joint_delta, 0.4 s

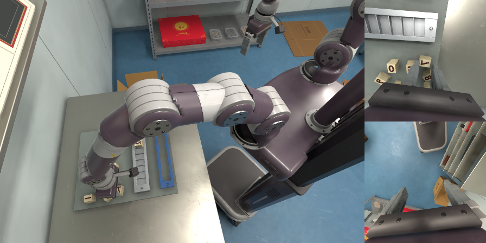R joints -11 0 18 127 0 35 11, 322 -136 229, 0 0 -100, 0 100 0, 94. L joints 67 53 12 81 0 34 -14, 243 618 59, 0 0 -100, -79 61 0, 32. Torso joints 794. Base. Camera -24 551 806, 38 -34 -86, -64 -76 1

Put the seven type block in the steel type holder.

R499500500500500500501500 L498529507483499481501500 B500500500
